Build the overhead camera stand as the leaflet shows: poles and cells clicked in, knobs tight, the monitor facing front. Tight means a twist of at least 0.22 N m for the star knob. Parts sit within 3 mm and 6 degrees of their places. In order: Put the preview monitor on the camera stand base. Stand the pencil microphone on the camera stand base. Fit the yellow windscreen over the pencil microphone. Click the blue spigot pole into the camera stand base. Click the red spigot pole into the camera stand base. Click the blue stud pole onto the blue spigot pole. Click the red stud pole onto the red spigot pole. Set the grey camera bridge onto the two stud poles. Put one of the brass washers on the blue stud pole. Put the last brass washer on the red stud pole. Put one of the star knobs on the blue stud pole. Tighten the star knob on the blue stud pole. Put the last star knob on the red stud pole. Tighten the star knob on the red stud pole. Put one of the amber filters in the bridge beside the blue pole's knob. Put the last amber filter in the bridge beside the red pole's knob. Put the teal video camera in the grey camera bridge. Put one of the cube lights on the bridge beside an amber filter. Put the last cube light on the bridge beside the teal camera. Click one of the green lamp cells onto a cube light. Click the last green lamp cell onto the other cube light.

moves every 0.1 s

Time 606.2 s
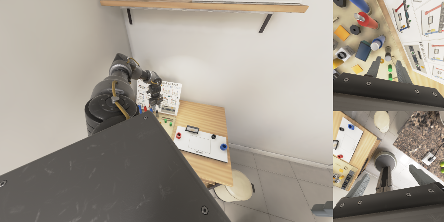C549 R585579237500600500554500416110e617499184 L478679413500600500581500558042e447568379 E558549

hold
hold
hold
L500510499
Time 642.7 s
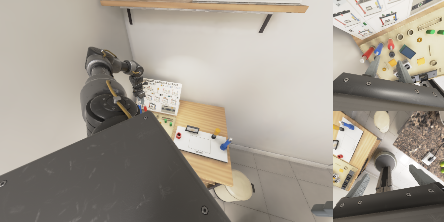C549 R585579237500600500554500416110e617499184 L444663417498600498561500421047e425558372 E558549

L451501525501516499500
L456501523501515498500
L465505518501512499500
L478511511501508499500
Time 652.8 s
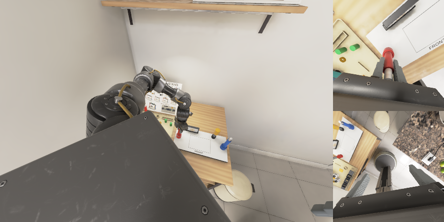C548 R585579238500600500554500416110e618500186 L525684362500600500541500409024e476583379 E558549

L500504499
L500500499
L500497499
hold
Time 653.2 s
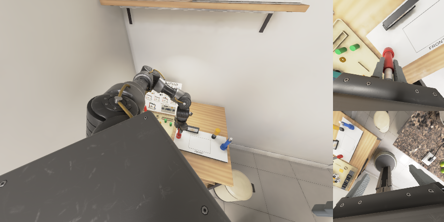C549 R585578237500600500554500416110e617499184 L524684361500600500541500409024e475582378 E558549

L499496499
hold
hold
L500497499500500501515
R499500499
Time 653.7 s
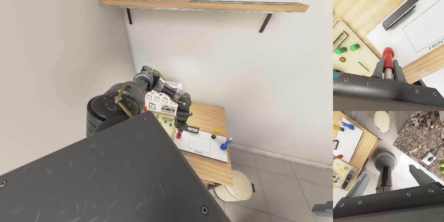C549 R585578237500600500554500416110e617499184 L524684361500600500541500409024e475582378 E558549

hold
hold
L499499500
hold
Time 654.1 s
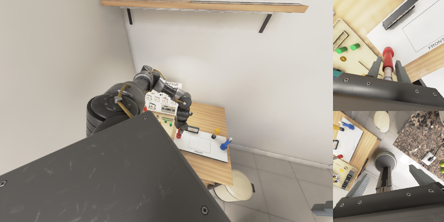C549 R585578238500600500554500416110e617499185 L524683361500600500541500409039e476582379 E558549

R500500500 L500492500
L500477500
L500464500
L500457500
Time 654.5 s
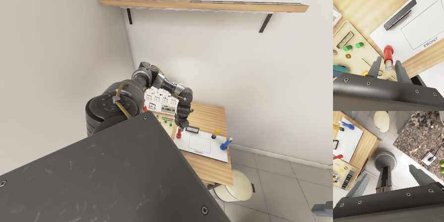C549 R585578238500600500554500416110e617499184 L524673361500600500541500409039e474578380 E558549

L499459500499500500508
L496465503e493476505
L487477510e487477504
L474490519e472481503
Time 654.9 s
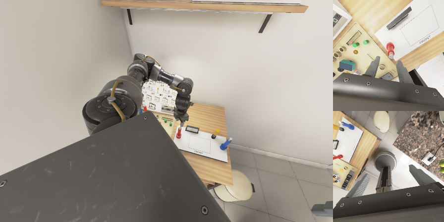C549 R585579238500600500554500416110e617499185 L521661364500600500541500409047e470569382 E558549

L463499527
L456502531
L453502533500499500500
L453502534
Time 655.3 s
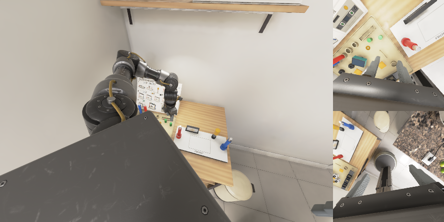C549 R585578237500600500554500416110e617499184 L503661376500600499542499409047e452564381 E558549

L455502534
L454502534
L454501533
L454501534
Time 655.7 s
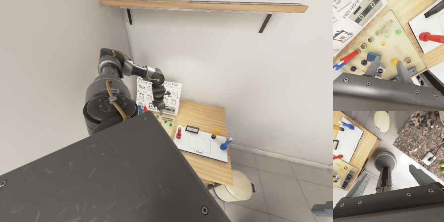C549 R585578238500600500554500416110e617499184 L484662390500600499542499409047e436561377 E558549

L454502533501499500500
L453502534
L453502534
L453502534
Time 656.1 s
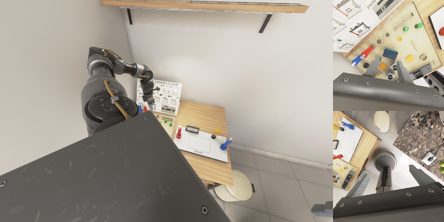C549 R585578238500600500554500416110e617499184 L465663404500600500542500409047e427558373 E558549

L454501534
L455501533
L456502532
L459502530500499500500
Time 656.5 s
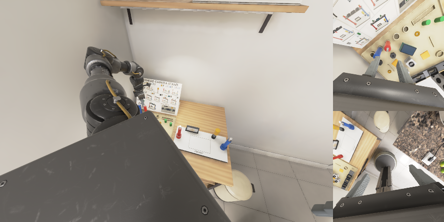C549 R585578238500600500554500416110e617499184 L446664417500600499543499410047e425558372 E558549

L468505524
L480511515
L490513507
L496507503
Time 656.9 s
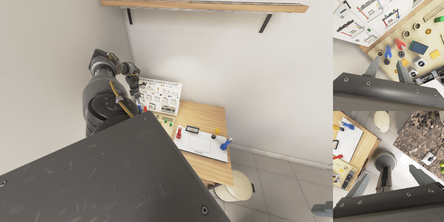C549 R585578237500600500554500416110e617499184 L438668423500600499543499410047e428561373 E558549

hold
hold
hold
hold
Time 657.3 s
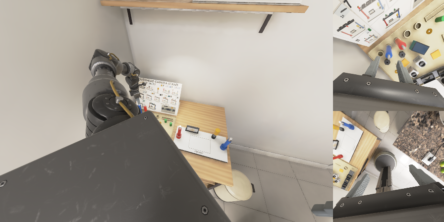C549 R585578238500600500554500416110e617499185 L438668423500600500543500410047e428562373 E558549

L501513500
L501526499501500500500
L501530499
L500526500
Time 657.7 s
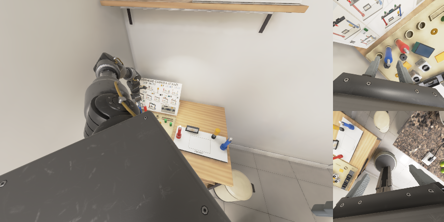C549 R585578237500600500554500416110e617499184 L438677423500600500543500410047e432566374 E558549

L499524500
L500523499
L500521499
L500518500
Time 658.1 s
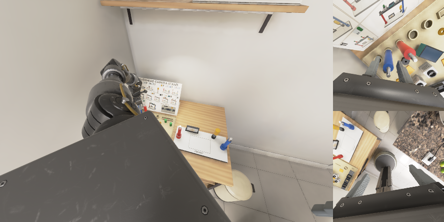C549 R585578238500600500554500416110e617499184 L438686423500600500543500410047e437573375 E558549

L499511500
hold
hold
L500499500500500500460
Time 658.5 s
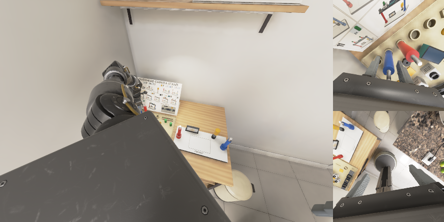C549 R585578238500600500554500416110e617499184 L438688423500600500543500410047e438575375 E558549

L500500500500500500460
L501500500500500500460
hold
L500500500500500500467
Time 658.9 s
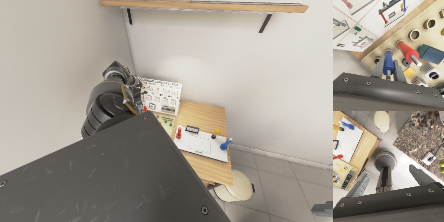C549 R585578237500600500554500416110e617499184 L438688423500600500543500410024e438575375 E558549

hold
L499498499
L500492499
L500484500
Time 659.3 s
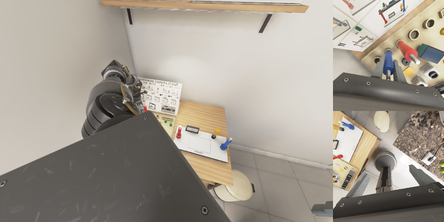C549 R585578237500600500554500416110e617499184 L438687423500600500543500410024e437574375 E558549

L500482500
L500484500
L500491500
hold
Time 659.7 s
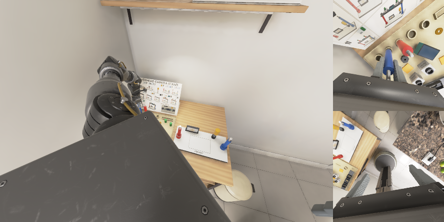C549 R585578238500600500554500416110e617499185 L438682423500600500543500410024e434570375 E558549

L501499500
hold
hold
L500483500
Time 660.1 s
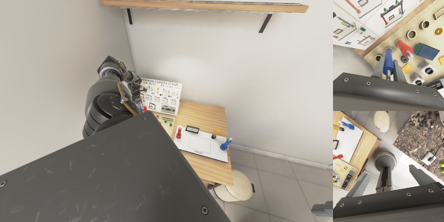C549 R585578237500600500554500416110e617499184 L438681423500600500543500410024e434569375 E558549

L500465500
L499451499
L500446498
L503444496499501500500
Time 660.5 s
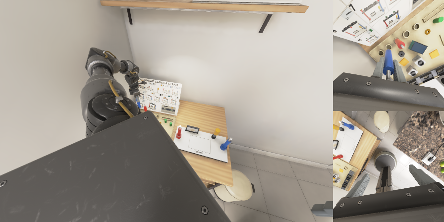C549 R585578238500600500554500416110e617499185 L439661423500600501543501410024e426559372 E558549

L507445492499502500500
L515449485499504500500
L523455477500507500500e481492488
L530468469500509500500e485497490
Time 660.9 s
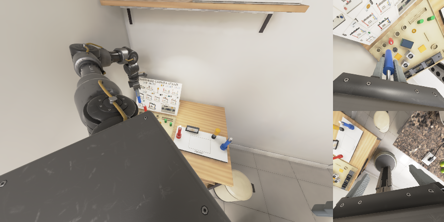C549 R585578237500600500554500416110e617499184 L445641416500600501536501407024e417552367 E558549

L536479463499510500500e490497494
L539492459499511500500
L541501458499512500500
L541507458499512500500
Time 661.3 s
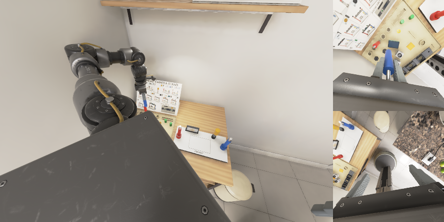C549 R585579238500600500554500416110e617499185 L461639400500600501521501402024e414552365 E558549

L541508458499512500500
L541509458499512500500
L540508458499512500500
L540508458499512500500
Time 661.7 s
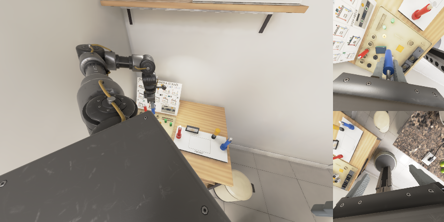C549 R585579238500600500554500416110e617499185 L477642383500600501505501400024e421554370 E558549

L541508459499511499500
L542508460499511500500
L543507462500512500500
L545506464500513500500e552511518
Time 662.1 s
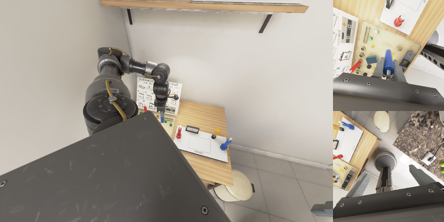C549 R585579238500600500554500416110e617499184 L495646367500600501488501401024e436559377 E558549

L546505466499512500500e558505516
L548503468500512500500e564498514
L549502470500512500500e568492510
L551501473500512500500e572484505
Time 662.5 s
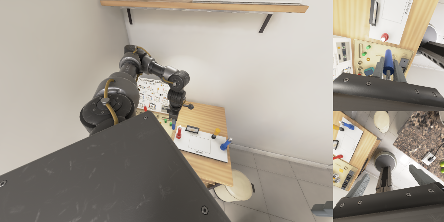C549 R585579238500600500554500416110e617499184 L514647355500600500471500404024e462559383 E558549

Re500500500 L552500475500513500500e573479499
L553499478500513500500e569482493
L553499481500512500500e563488489
L554498484500512500500
